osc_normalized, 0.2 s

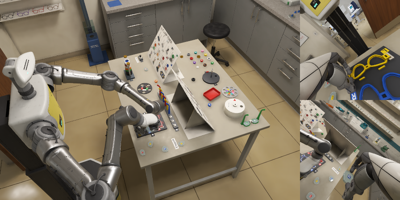R 568 -269 312, 0 0 -100, 99 14 0, 20, tips 15 25 123, 18 74 124, 7 48 73, -11 45 65. L 565 -76 19, -3 -9 -100, 100 9 -4, 0, tips 18 -40 122, 21 -64 123, 7 -49 68, -11 -47 60. Base. Camera 398 -937 1298, 18 65 -74, 94 -33 -7

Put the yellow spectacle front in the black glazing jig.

[0.000, 0.000, 0.000, 0.000, 0.000, 0.000, 0.90, 0.000, 0.000, 0.000, 0.000, 0.000, 0.000, 0.000, 0.000, 0.000, 0.000, 0.000, 0.000, 0.005, 0.008, -0.001, 0.000, 0.000, 0.000, 1.00, 0.000, 0.000, 0.000, 0.000, 0.000, 0.000, 0.000, 0.000, 0.000, 0.000, 0.000, 0.000, 0.000, 0.000, 0.000]
